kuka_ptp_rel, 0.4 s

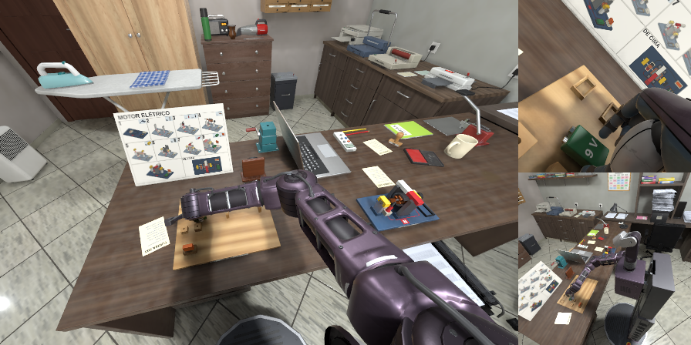R joints 69 5 -100 81 33 -69 85, 520 109 39, -1 0 -100, 99 13 -1, 20, tips 13 16 104, 13 61 106, 6 36 62, -8 33 55, -18 33 50. Torso joints 662. Base. Head -13 46. Camera 130 -18 614, 68 -15 -72, -22 -98 0

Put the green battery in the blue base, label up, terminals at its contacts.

PTP_REL {A1 -0.56, A2 -0.14, A3 -0.16, A4 -0.56, A5 -0.52, A6 0.43, A7 0.07}
GRIP(19.7)
